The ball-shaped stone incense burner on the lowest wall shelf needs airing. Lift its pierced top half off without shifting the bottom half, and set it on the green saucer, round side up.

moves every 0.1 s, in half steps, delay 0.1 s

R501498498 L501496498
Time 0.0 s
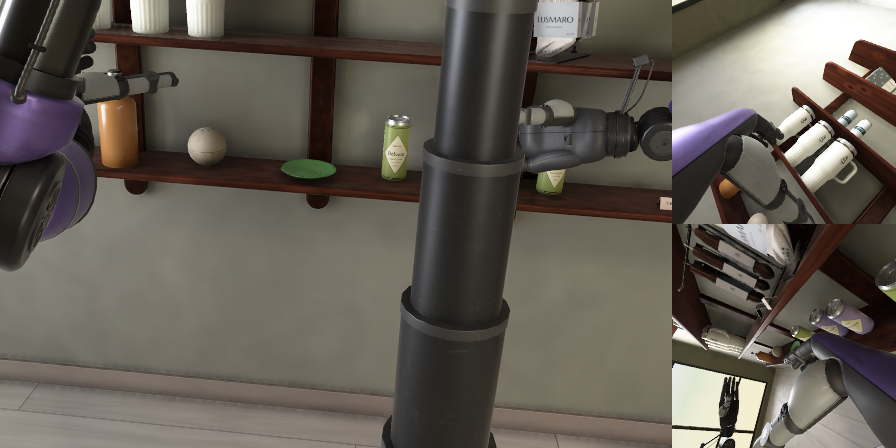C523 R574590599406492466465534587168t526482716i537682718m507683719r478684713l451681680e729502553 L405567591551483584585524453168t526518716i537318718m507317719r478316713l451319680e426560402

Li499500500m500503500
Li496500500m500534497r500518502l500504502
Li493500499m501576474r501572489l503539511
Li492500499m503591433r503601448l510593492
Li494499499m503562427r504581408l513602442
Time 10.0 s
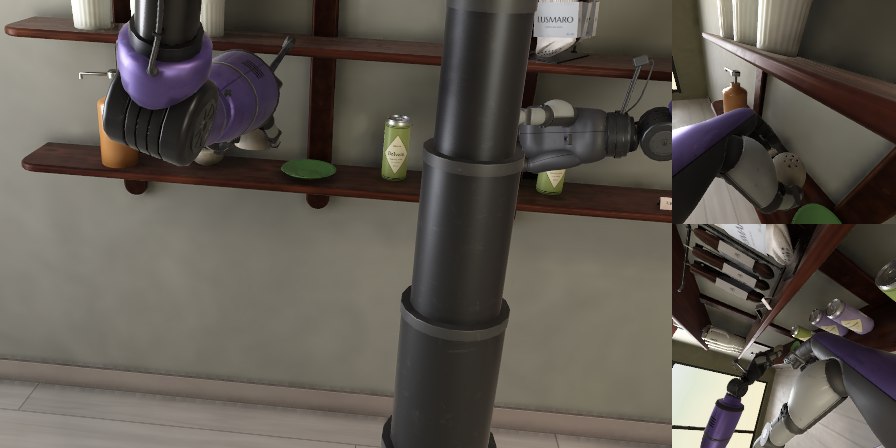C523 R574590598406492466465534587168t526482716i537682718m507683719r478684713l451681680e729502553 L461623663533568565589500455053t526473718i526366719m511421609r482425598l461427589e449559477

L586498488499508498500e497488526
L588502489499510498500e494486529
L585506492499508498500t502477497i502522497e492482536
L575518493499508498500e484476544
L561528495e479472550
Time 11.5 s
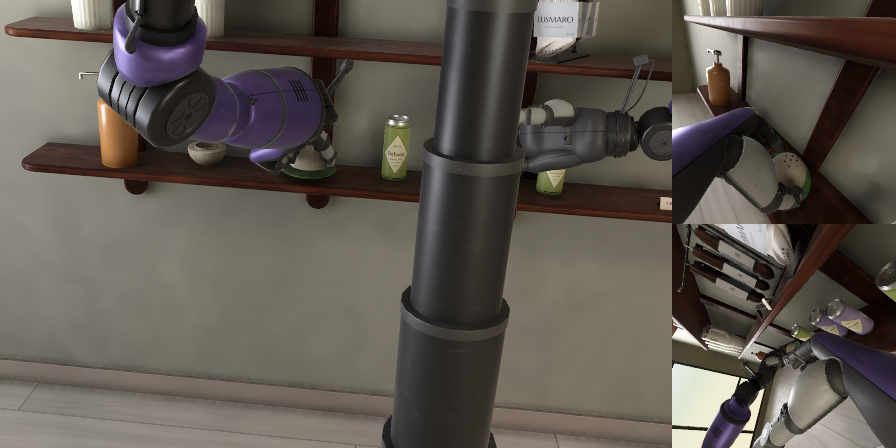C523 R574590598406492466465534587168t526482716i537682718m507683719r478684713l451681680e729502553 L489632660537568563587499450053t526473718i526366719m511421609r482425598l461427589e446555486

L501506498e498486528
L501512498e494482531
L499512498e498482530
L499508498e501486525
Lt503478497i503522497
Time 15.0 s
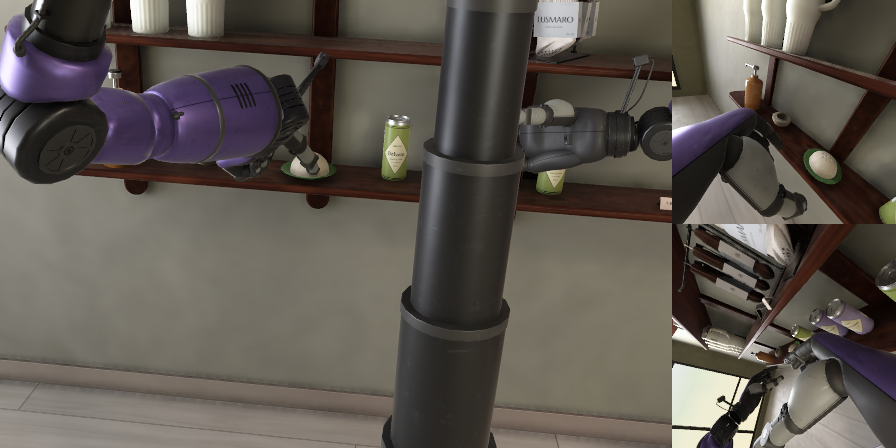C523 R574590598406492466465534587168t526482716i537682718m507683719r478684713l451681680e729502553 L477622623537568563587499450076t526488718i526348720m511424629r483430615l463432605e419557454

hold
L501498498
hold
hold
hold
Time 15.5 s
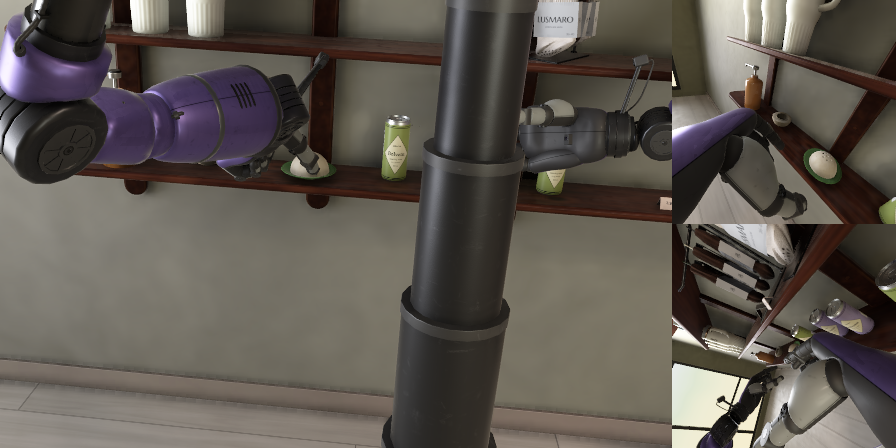C523 R574590598406492466465534587168t526482716i537682718m507683719r478684713l451681680e729502553 L477622623537568563587499450076t526488718i526348720m511424629r483430615l463432605e419557454

hold
hold
hold
hold
hold
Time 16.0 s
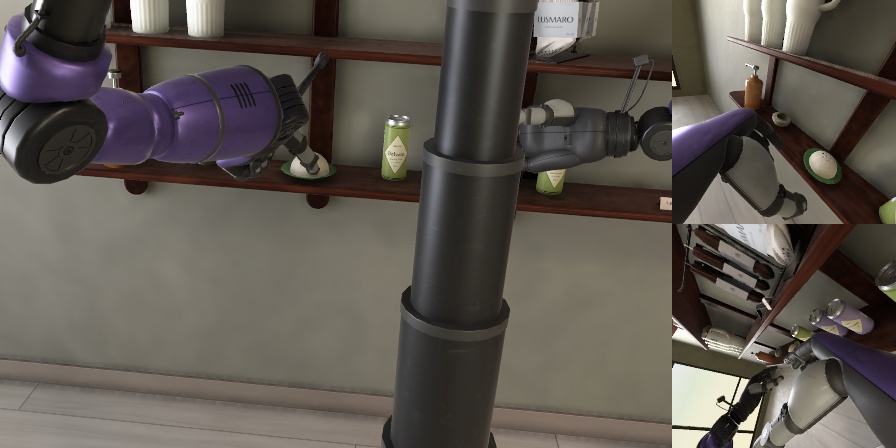C523 R574590598406492466465534587168t526482716i537682718m507683719r478684713l451681680e729502553 L477622623537568563587499450076t526488718i526348720m511424629r483430615l463432605e419557454

hold
hold
hold
hold
hold
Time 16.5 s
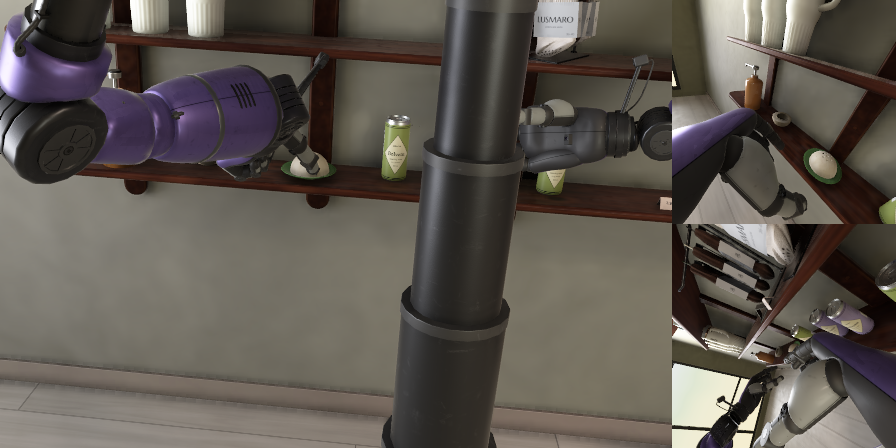C523 R574590598406492466465534587168t526482716i537682718m507683719r478684713l451681680e729502553 L477622623537568563587499450076t526488718i526348720m511424629r483430615l463432605e419557454

done
